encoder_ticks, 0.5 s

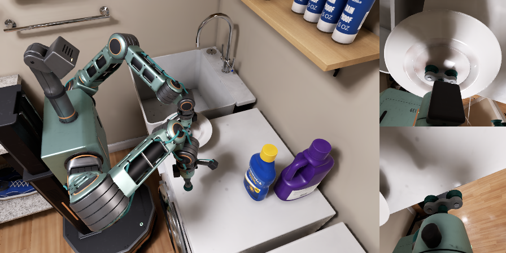R joints 165 42 32 121 69 -43 -20, 404 -338 962, 0 0 -100, -17 -99 0, 40. L joints 138 -12 56 84 47 -51 21, 487 -81 916, 0 0 -100, 17 -99 0, 0. Torso joints 496. Camera 269 -752 1755, 22 62 -75, 94 -33 0
3931,2529,2412,3429,2835,1561,1816,40,3621,1911,2680,3005,2583,1470,2290,0,496

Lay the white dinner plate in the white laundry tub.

3931,2530,2412,3430,2835,1562,1817,40,3665,2051,2597,3104,2572,1478,2193,0,496
